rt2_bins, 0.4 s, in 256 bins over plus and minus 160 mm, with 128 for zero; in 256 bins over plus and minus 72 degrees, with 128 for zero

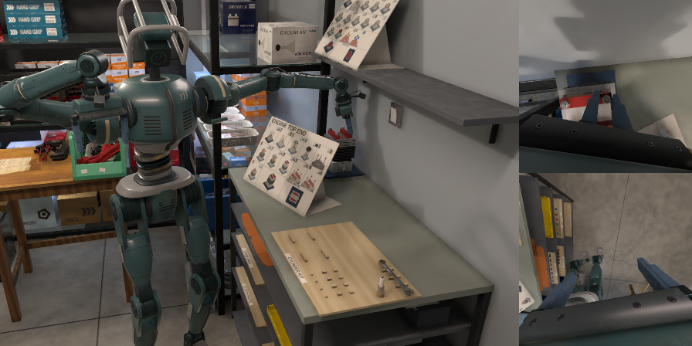R 359 -299 418, 0 0 -100, 0 -100 0, 110. L 180 829 204, 19 21 -96, 77 -63 2, 21. Base. Camera 1558 -639 842, -75 53 -40, 58 82 1

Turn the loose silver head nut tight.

0 128 128 128 128 128 128 0 129 128 128 127 129 212 205 128 128 128
